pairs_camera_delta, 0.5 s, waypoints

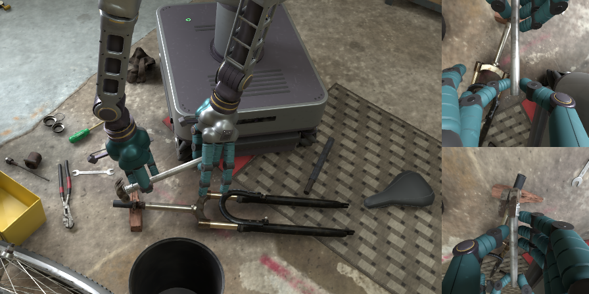R -241 104 1523, 14 63 76, -36 -68 63, 16, tips 0 -28 232, 37 17 234, 0 17 234, -37 16 234. L -66 39 1545, -31 69 66, -37 -72 58, 15, tips 0 22 231, 37 -125 232, 0 -21 234, -37 -125 232. Camera 1402, 7 -64 -76

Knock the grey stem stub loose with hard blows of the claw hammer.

R: position x=+3 y=-20 z=-23 rotation rx=-3.6 ry=-6.5 rz=+5.2 grip=-15 thumb thumb_x=+0 thumb_y=+18 thumb_z=-7 index index_x=+0 index_y=-9 index_z=-3 middle middle_x=+0 middle_y=-9 middle_z=-3 ring ring_x=+0 ring_y=-9 ring_z=-3 | L: position x=-2 y=+0 z=+1 rotation rx=+0.1 ry=-0.1 rz=+0.0 grip=-15 thumb thumb_x=+0 thumb_y=-18 thumb_z=-7 index index_x=+0 index_y=+0 index_z=+0 middle middle_x=+0 middle_y=+27 middle_z=-12 ring ring_x=+0 ring_y=+0 ring_z=+0
